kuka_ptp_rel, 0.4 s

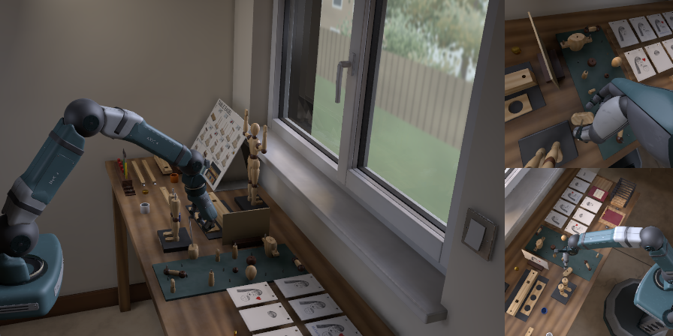R joints -23 30 97 43 77, 557 251 126, -22 54 -81, 57 -60 -56, 26, tips 15 18 124, 15 76 125, 6 43 74. Torso joints 560. Base. Camera 342 -1376 1004, 21 90 -39, 98 -21 4

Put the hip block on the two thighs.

PTP_REL {A1 0.36, A2 -5.55, A3 14.16, A4 -23.84, A5 -18.78}
GRIP(28.7)
